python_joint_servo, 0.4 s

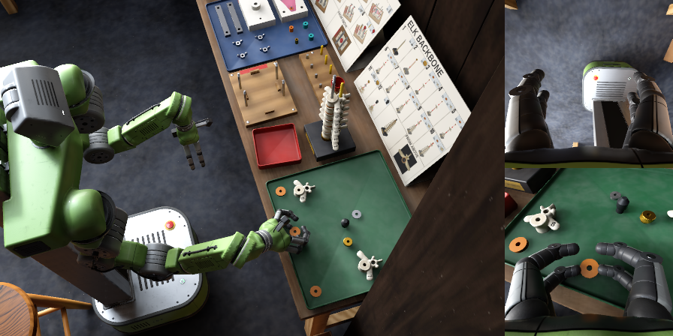R joints 22 -22 71 82 66 -105 93, 586 -260 843, 75 27 -60, 34 -94 0, 20, tips 18 -20 130, 18 17 130, -18 21 131, -18 -20 130. L joints -3 -62 95 84 111 159 -156, 342 184 715, 0 0 -100, 0 -100 0, 126, tips 18 74 147, 18 -74 147, -18 -74 147, -18 74 147. Torso joints 476. Base. Camera 401 -746 2196, 7 47 -88, 96 -28 -7
right.servo_j([0.389, -0.382, 1.239, 1.424, 1.143, -1.834, 1.616])
right.gripper.move(0.020)
right.move_thumb(0.018, -0.020, 0.130)
right.move_index(0.018, 0.017, 0.130)
right.move_middle(-0.018, 0.021, 0.131)
right.move_ring(-0.018, -0.020, 0.130)
left.servo_j([-0.051, -1.085, 1.659, 1.463, 1.932, 2.770, -2.729])
left.gripper.move(0.126)
left.move_thumb(0.018, 0.074, 0.147)
left.move_index(0.018, -0.074, 0.147)
left.move_middle(-0.018, -0.074, 0.147)
left.move_ring(-0.018, 0.074, 0.147)
torso.move(0.476)
base.move(0.000, 0.000, 0.000)

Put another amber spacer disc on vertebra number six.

right.servo_j([0.387, -0.353, 1.250, 1.428, 1.165, -1.884, 1.664])
right.gripper.move(0.015)
right.move_thumb(0.018, -0.018, 0.129)
right.move_index(0.018, 0.014, 0.129)
right.move_middle(-0.018, 0.014, 0.129)
right.move_ring(-0.018, -0.013, 0.128)
left.servo_j([-0.051, -1.096, 1.676, 1.456, 1.938, 2.763, -2.723])
torso.move(0.474)
